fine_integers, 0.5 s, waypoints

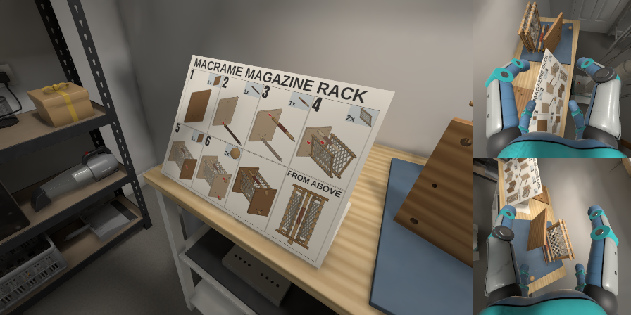R 330 -311 480, 60 65 -46, 74 -67 3, 126, tips 0 -73 123, 72 0 123, 0 72 123, -72 0 123. L 469 291 469, 16 -74 -65, -65 -58 50, 93, tips 0 55 124, 51 0 123, 0 -51 123, -51 0 123. Base. Head 35 35. Camera 148 51 379, 67 47 -57, 57 -82 0
33040,-31075,48001,-21710,-9898,-13387,12610,0,-7254,12322,7238,0,12328,0,7236,12329,-7237,0,12328,46928,29147,46913,22232,-7421,5431,9278,0,5523,12356,5095,0,12349,0,-5094,12348,-5096,0,12348,0,0,0,6102,6101

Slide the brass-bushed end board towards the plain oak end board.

33057,-31083,47993,-21704,-9900,-13384,12610,0,-7253,12323,7235,0,12329,0,7235,12329,-7235,0,12329,53256,25371,40917,25811,198,347,5963,0,4021,12358,3257,0,12353,0,-3257,12352,-3258,0,12352,-2,-1,2,6095,6100
